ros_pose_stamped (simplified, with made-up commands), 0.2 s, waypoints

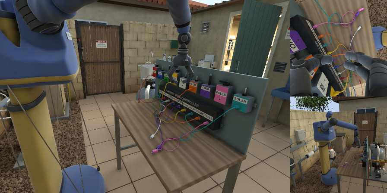R 785 -294 329, 1 2 -100, -94 34 0, 30, tips 0 -27 159, 15 25 160, -15 26 160. Base. Camera 278 -1074 550, 31 89 -33, 94 -33 2
pose: {position: {x: 0.7848, y: -0.2942, z: 0.3289}, orientation: {x: -0.575, y: 0.818, z: 0.007, w: 0.012}}
gripper: {position: 0.0302}
thumb: {thumb_x: 0.0000, thumb_y: -0.0272, thumb_z: 0.1585}
index: {index_x: 0.0152, index_y: 0.0254, index_z: 0.1598}
middle: {middle_x: -0.0152, middle_y: 0.0257, middle_z: 0.1598}
base: {forward: 0.0000, left: 0.0000, turn_left: 0.000}

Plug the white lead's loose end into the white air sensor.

pose: {position: {x: 0.7599, y: -0.2999, z: 0.3208}, orientation: {x: -0.696, y: 0.718, z: 0.007, w: 0.010}}
gripper: {position: 0.0301}
thumb: {thumb_x: 0.0000, thumb_y: -0.0275, thumb_z: 0.1585}
index: {index_x: 0.0152, index_y: 0.0253, index_z: 0.1599}
middle: {middle_x: -0.0152, middle_y: 0.0255, middle_z: 0.1598}
base: {forward: 0.0001, left: 0.0000, turn_left: 0.000}
